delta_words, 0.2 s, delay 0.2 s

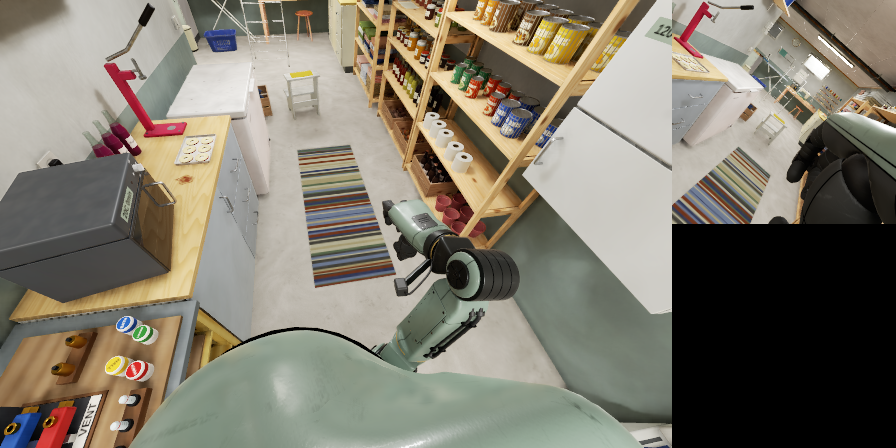R 137 481 346, -5 93 37, -28 -37 89, 24, tips 22 26 129, 22 86 130, 8 53 90, -13 48 80. Base. Head -24 52. Camera 1700, 0 79 62, 100 0 0

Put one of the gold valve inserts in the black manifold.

R right 1 up 1 near 2 tipaway 0 close 1t500500500i500500500m500500500r500501500 B499500521
